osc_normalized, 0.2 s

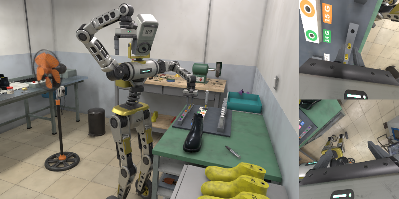R 251 -316 516, 0 0 -100, 0 -100 0, 110. L 234 404 68, 1 0 -100, -93 -36 -1, 24. Base. Camera 1168 -1156 624, -63 72 -28, 74 67 4

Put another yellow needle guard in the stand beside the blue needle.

[0.000, 0.000, 0.000, 0.000, 0.000, 0.000, -1.00, -0.001, 0.000, -0.050, 0.000, 0.000, 0.000, 0.56, 0.000, 0.000, 0.000]
